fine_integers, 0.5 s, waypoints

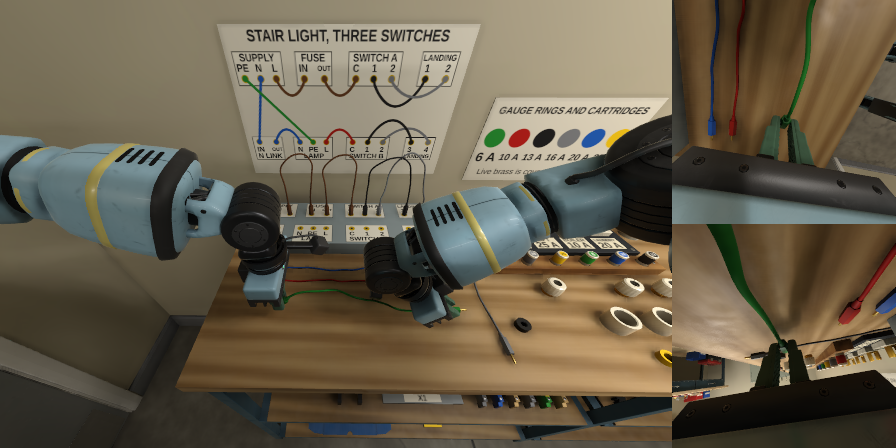R 428 -232 30, 1 -73 -68, 100 2 0, 12. L 425 110 66, 0 0 -100, -100 -1 0, 12. Base. Head 0 42. Camera 193 0 470, 74 0 -67, 0 -100 0
42764,-23187,2957,17162,17537,-7481,1246,42517,10951,6573,-22296,22116,31,1246,0,0,0,13,7318

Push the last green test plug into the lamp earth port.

42763,-22787,4357,17172,17536,-7526,48,42531,10893,6588,-22305,22077,83,49,4,-36,2,2,7316
